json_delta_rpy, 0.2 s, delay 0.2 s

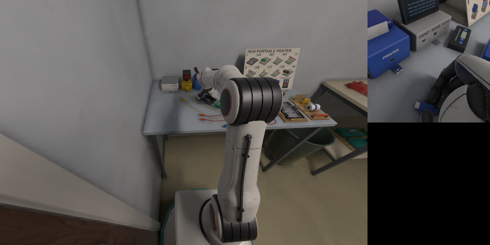R 766 -25 4, 29 33 -90, 41 -89 -19, 5, tips 24 47 156, 26 85 157, 9 61 106, -15 57 94, -30 55 85. Base. Camera 21 152 562, 68 -4 -73, -5 -100 0

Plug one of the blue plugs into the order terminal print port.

{"arm": {"position": {"x": -0.2, "y": 0.4, "z": 0.8}, "rotation": {"roll": -2.0, "pitch": -1.2, "yaw": 0.1}, "grip": 0.02, "thumb": {"thumb_x": 1.0, "thumb_y": 1.1, "thumb_z": -1.1}}}
